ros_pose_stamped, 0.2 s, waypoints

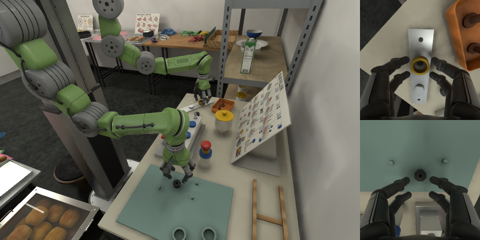R 509 -167 58, 0 0 -100, -100 -3 0, 40, tips 18 -28 147, 18 28 147, -18 27 146, -18 -27 146. L 446 401 33, 0 0 -100, 77 -63 0, 44, tips 18 30 147, 18 -30 147, -18 -30 147, -18 30 146. Camera 682 -530 633, -31 72 -62, 93 35 -5
right_pose: {position: {x: 0.5088, y: -0.1672, z: 0.0577}, orientation: {x: -0.718, y: 0.696, z: 0.000, w: 0.000}}
right_gripper: {position: 0.0399}
right_thumb: {thumb_x: 0.0183, thumb_y: -0.0279, thumb_z: 0.1466}
right_index: {index_x: 0.0184, index_y: 0.0279, index_z: 0.1468}
right_middle: {middle_x: -0.0184, middle_y: 0.0275, middle_z: 0.1461}
right_ring: {ring_x: -0.0184, ring_y: -0.0274, ring_z: 0.1461}
left_pose: {position: {x: 0.4463, y: 0.4008, z: 0.0334}, orientation: {x: 0.904, y: 0.428, z: -0.002, w: 0.001}}
left_gripper: {position: 0.0437}
left_thumb: {thumb_x: 0.0182, thumb_y: 0.0298, thumb_z: 0.1467}
left_index: {index_x: 0.0184, index_y: -0.0298, index_z: 0.1466}
left_middle: {middle_x: -0.0184, middle_y: -0.0299, middle_z: 0.1466}
left_ring: {ring_x: -0.0184, ring_y: 0.0298, ring_z: 0.1463}

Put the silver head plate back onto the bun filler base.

right_pose: {position: {x: 0.5087, y: -0.1670, z: 0.0577}, orientation: {x: -0.718, y: 0.696, z: 0.001, w: 0.000}}
right_gripper: {position: 0.0397}
right_thumb: {thumb_x: 0.0183, thumb_y: -0.0275, thumb_z: 0.1465}
right_index: {index_x: 0.0184, index_y: 0.0275, index_z: 0.1468}
right_middle: {middle_x: -0.0184, middle_y: 0.0277, middle_z: 0.1462}
right_ring: {ring_x: -0.0184, ring_y: -0.0276, ring_z: 0.1461}
left_pose: {position: {x: 0.4464, y: 0.4009, z: 0.0245}, orientation: {x: 0.903, y: 0.429, z: -0.001, w: 0.001}}
left_gripper: {position: 0.0441}
left_thumb: {thumb_x: 0.0182, thumb_y: 0.0293, thumb_z: 0.1464}
left_index: {index_x: 0.0184, index_y: -0.0296, index_z: 0.1462}
left_middle: {middle_x: -0.0184, middle_y: -0.0296, middle_z: 0.1463}
left_ring: {ring_x: -0.0184, ring_y: 0.0296, ring_z: 0.1464}
